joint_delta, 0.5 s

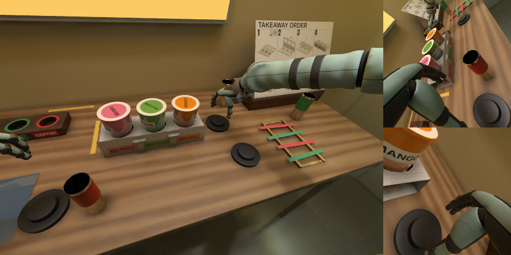R joints 123 76 -124 93 114 -33 23, 625 -297 69, 0 -1 -100, 94 34 0, 72, tips 13 -3 104, 17 81 105, 4 82 105. L joints 48 80 -2 123 137 -99 24, 426 245 174, 0 0 -100, -50 87 0, 81, tips 13 14 101, 18 -92 102, 4 -93 104. Torso joints 163. Base. Head -17 31. Camera 201 -26 431, 68 -25 -69, -29 -96 7

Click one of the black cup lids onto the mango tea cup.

R468485487507441553528486t500507501i500495501m500497500 Lt500500500m500500500 B500500500
